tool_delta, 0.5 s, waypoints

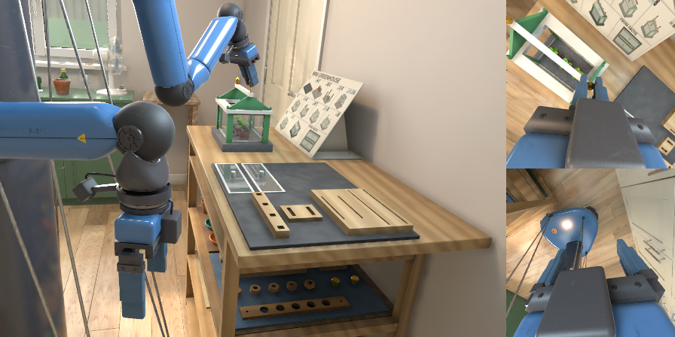R -125 348 466, 0 100 0, -5 0 -100, 94. L 7 150 1321, 36 87 35, 70 0 -72, 15. Base. Camera 393, 3 33 94, 100 -8 0

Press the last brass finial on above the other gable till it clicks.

R500500500 L496500505501499499485 B500500500
